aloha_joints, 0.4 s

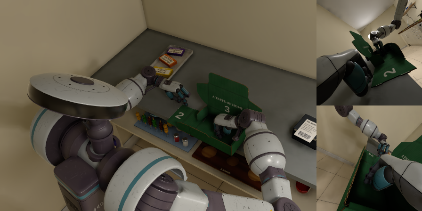R joints 50 34 -58 94 85 -57 -48, 605 12 884, 1 18 -98, 7 98 18, 0, tips 19 65 147, 33 54 151, 4 67 154. L joints 31 34 -11 69 110 -80 -88, 668 284 891, 14 -60 -79, -16 77 -62, 0, tips 29 -55 100, 26 -57 152, 8 -55 93. Torso joints 565. Base. Camera -254 -645 2215, 44 55 -71, 67 -73 -15
[0.540, 0.586, -0.195, 1.210, 1.917, -1.400, -1.531, 0.00, 0.029, -0.055, 0.100, 0.026, -0.057, 0.152, 0.008, -0.055, 0.093, 0.864, 0.586, -1.007, 1.635, 1.484, -0.998, -0.830, 0.00, 0.019, 0.065, 0.147, 0.033, 0.054, 0.151, 0.004, 0.067, 0.154, 0.565, 0.000, 0.000, 0.000]

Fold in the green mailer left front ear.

[0.339, 0.656, -0.102, 1.444, 2.033, -1.395, -1.497, 0.00, 0.029, -0.055, 0.099, 0.026, -0.057, 0.152, 0.008, -0.054, 0.093, 0.882, 0.557, -0.997, 1.529, 1.528, -1.016, -0.915, 0.00, 0.019, 0.054, 0.151, 0.032, 0.062, 0.155, 0.005, 0.066, 0.155, 0.566, 0.000, 0.000, 0.000]
